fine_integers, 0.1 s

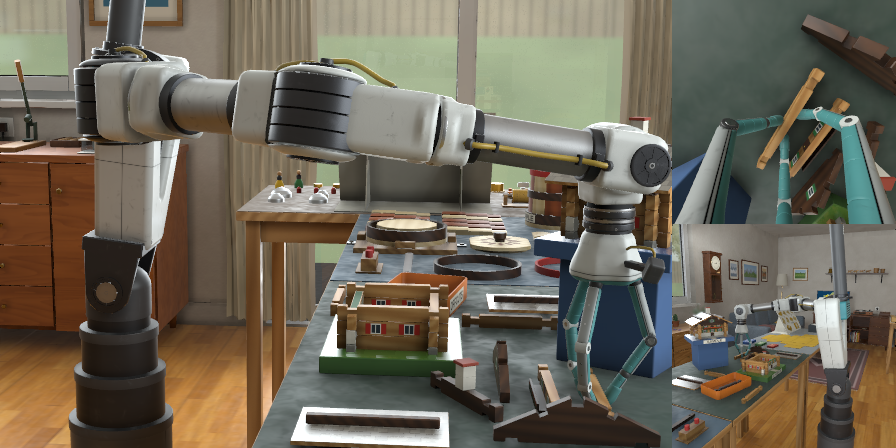R 685 -353 14, 0 0 -100, -100 4 0, 26, tips 0 -7 199, 22 14 200, -22 14 199. Base. Camera 432 -1606 425, -5 99 -16, 100 6 1
68505,-35342,1381,21801,-22585,63,2649,0,-677,19901,2196,1370,19965,-2223,1403,19939,0,0,0

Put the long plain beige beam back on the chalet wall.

68419,-35351,2115,21804,-22585,60,1194,0,165,19591,1848,825,19860,-1907,900,19896,-1,12,0
